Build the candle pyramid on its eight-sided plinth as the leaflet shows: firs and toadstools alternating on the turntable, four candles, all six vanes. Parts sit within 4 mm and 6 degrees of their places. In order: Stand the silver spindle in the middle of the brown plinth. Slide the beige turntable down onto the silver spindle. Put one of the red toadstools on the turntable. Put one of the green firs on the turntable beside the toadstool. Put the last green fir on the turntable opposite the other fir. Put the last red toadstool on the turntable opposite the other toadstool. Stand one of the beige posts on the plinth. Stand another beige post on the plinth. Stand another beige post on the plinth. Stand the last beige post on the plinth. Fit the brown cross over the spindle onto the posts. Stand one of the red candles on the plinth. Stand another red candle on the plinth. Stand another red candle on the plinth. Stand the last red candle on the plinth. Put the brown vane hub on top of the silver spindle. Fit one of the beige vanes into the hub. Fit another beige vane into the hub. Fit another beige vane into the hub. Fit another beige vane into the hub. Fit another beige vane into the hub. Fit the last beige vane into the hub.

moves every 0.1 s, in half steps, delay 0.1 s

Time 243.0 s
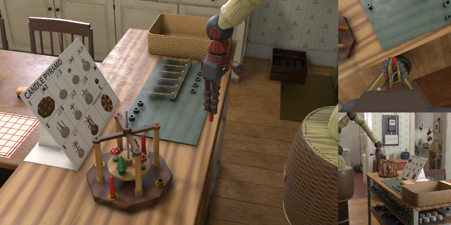C535 R538686530500600501557499582011e600538503

R464492381
R452492385496504501500
R439492391
R428494399
R416494410498502501500
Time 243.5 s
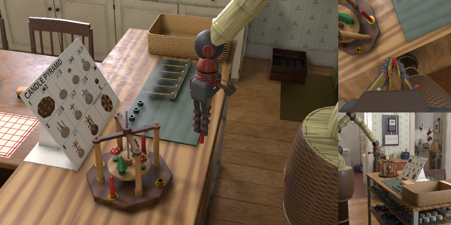C535 R526685499501600501559499580011e597538491

R407494419
R404500424498502501500
R409510428498502501500
R422524440
R441534456498502504500
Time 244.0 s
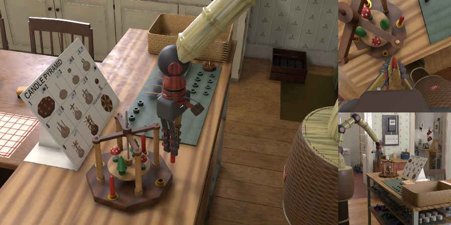C535 R502686477501600501561498579011e581545482

R464534474
R482528488
R496518498
R501510502
Re491518501
